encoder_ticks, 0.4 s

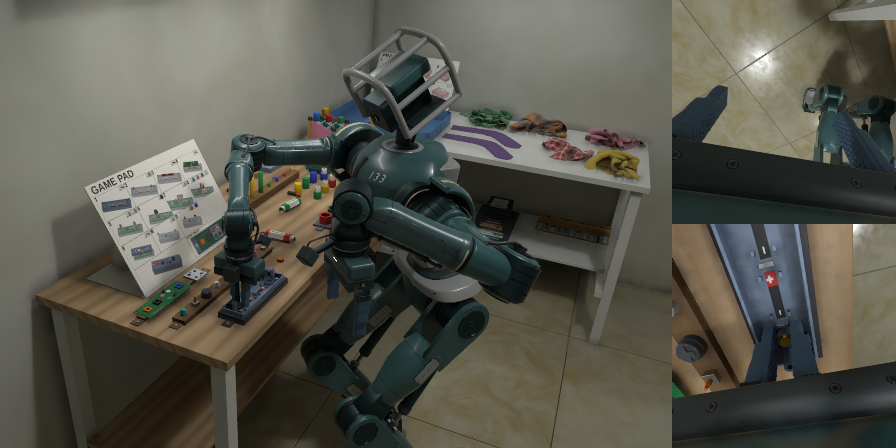R joints 96 4 -103 81 -82 79 -148, 451 49 30, 0 0 -100, -70 72 0, 14. L joints 146 80 -119 105 -74 113 -155, 352 432 237, 0 0 -100, 0 -100 0, 110. Torso joints 255. Base. Camera 718 1233 838, -35 -83 -44, -93 37 5
3135,2093,876,2970,1110,2944,360,14,3705,2964,699,3241,1201,3337,289,110,255,0,0,2048

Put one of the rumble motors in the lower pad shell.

3130,2092,873,2968,1106,2940,360,9,3705,2963,699,3241,1201,3337,289,110,255,0,0,2048
